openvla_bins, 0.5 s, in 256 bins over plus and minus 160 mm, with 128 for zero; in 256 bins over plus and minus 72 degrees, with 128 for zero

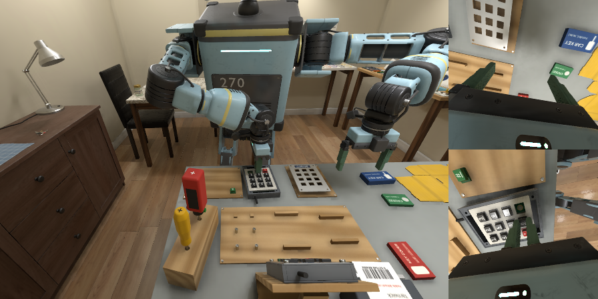R 127 70 770, 3 85 53, -5 -53 85, 13. L 410 49 617, 2 85 53, 100 -2 -1, 110. Base. Camera 510, -3 -85 -53

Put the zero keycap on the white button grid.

128 129 129 128 127 129 54 128 128 128 128 128 128 255 128 128 128
